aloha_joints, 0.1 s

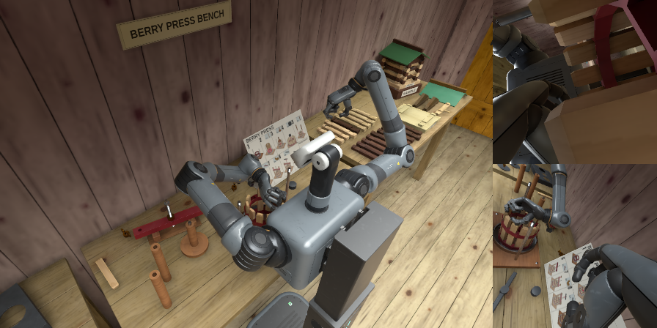R joints -21 82 78 110 130 -112 -20, 305 -441 401, 1 0 -100, 62 78 0, 16, tips 17 24 107, 26 69 109, 6 44 75, -13 41 67. L joints 105 27 -113 96 -2 100 -21, 229 -78 202, -83 -45 -33, 52 -83 -19, 16, tips 17 -24 108, 26 -69 109, 6 -44 75, -13 -41 66. Torso joints 643. Base. Camera -247 520 1057, 58 -49 -66, -66 -75 -1
[1.839, 0.474, -1.973, 1.678, -0.032, 1.742, -0.359, 0.16, 0.017, -0.024, 0.108, 0.026, -0.069, 0.109, 0.006, -0.044, 0.075, -0.013, -0.041, 0.066, -0.359, 1.429, 1.354, 1.919, 2.265, -1.961, -0.352, 0.17, 0.017, 0.024, 0.107, 0.026, 0.069, 0.109, 0.006, 0.044, 0.075, -0.013, 0.041, 0.067, 0.643, 0.000, 0.000, 0.000]

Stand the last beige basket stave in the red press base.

[1.864, 0.502, -1.947, 1.701, -0.012, 1.754, -0.329, 0.16, 0.017, -0.024, 0.108, 0.026, -0.069, 0.109, 0.006, -0.044, 0.075, -0.013, -0.041, 0.066, -0.359, 1.428, 1.355, 1.920, 2.265, -1.961, -0.352, 0.17, 0.017, 0.024, 0.107, 0.026, 0.068, 0.109, 0.006, 0.044, 0.075, -0.013, 0.041, 0.066, 0.643, 0.000, 0.000, 0.000]
